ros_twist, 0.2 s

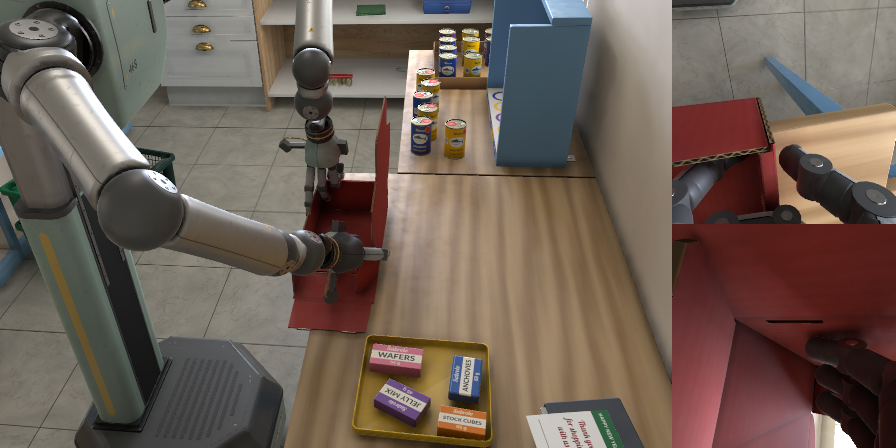R 540 -77 837, 39 74 -55, -92 34 -19, 49, tips 0 -36 145, 23 23 143, 0 30 147, -23 30 147. L 442 134 859, 7 22 -97, 15 96 23, 20, tips 0 6 142, 23 -96 133, 0 -32 148, -23 20 96. Base. Camera 647 -1095 1642, -13 80 -58, 99 12 -5

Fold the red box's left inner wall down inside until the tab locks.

right_twist: {linear: {x: -0.003, y: -0.003, z: -0.016}, angular: {x: 0.01, y: -0.05, z: 0.00}}
right_gripper: {position: 0.047}
right_thumb: {thumb_x: 0.000, thumb_y: 0.000, thumb_z: 0.000}
right_index: {index_x: 0.000, index_y: 0.000, index_z: 0.000}
right_middle: {middle_x: 0.000, middle_y: 0.000, middle_z: 0.000}
right_ring: {ring_x: 0.000, ring_y: 0.000, ring_z: 0.000}
left_twist: {linear: {x: 0.002, y: -0.007, z: 0.010}, angular: {x: 0.00, y: 0.00, z: 0.00}}
left_gripper: {position: 0.021}
left_thumb: {thumb_x: 0.000, thumb_y: 0.008, thumb_z: 0.015}
left_index: {index_x: 0.000, index_y: 0.000, index_z: 0.000}
left_middle: {middle_x: 0.000, middle_y: 0.000, middle_z: 0.000}
left_ring: {ring_x: 0.000, ring_y: 0.026, ring_z: -0.012}
cmd_vel: {linear: {x: 0.000, y: 0.000}, angular: {z: 0.00}}
